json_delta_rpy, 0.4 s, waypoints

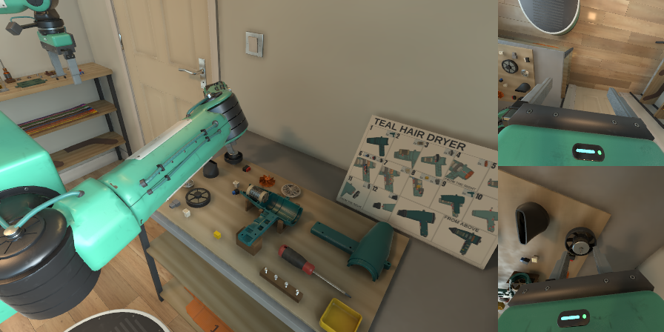R 737 34 88, 11 -21 -97, 86 50 -1, 47. L 379 373 367, 0 0 -100, 0 100 0, 110. Base. Camera 67 -594 651, 63 51 -58, 64 -77 2

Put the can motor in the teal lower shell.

{"right": {"position": {"x": 0.4, "y": 1.2, "z": -23.5}, "rotation": {"roll": -5.9, "pitch": -3.3, "yaw": 0.2}}, "left": {"position": {"x": -0.2, "y": 0.8, "z": -0.2}, "rotation": {"roll": 0.0, "pitch": -0.1, "yaw": 0.0}}, "base": {"forward": 0.0, "left": 0.1, "turn_left": 0.0}}
